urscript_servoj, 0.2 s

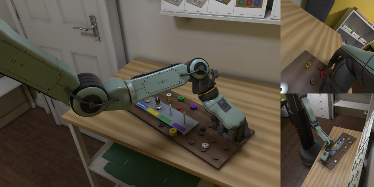R joints 15 32 59 -35 -78 72, 684 -267 836, 0 0 -100, 12 -99 0, 15, tips 22 32 129, 23 81 130, 8 52 89, -13 48 79. Torso joints 706. Base. Camera 142 -632 1473, 43 70 -57, 80 -58 -12
servoj([0.2539, 0.5547, 1.0377, -0.6092, -1.3664, 1.2607])
rq_move(221)
set_thumb([0.022, 0.032, 0.129])
set_index([0.023, 0.081, 0.130])
set_middle([0.008, 0.052, 0.089])
set_ring([-0.013, 0.048, 0.079])
set_torso([0.706])
set_base([0.000, 0.000, 0.0000])

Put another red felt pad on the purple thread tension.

servoj([0.2509, 0.5654, 1.0010, -0.6188, -1.3577, 1.2814])
set_ring([-0.013, 0.048, 0.080])
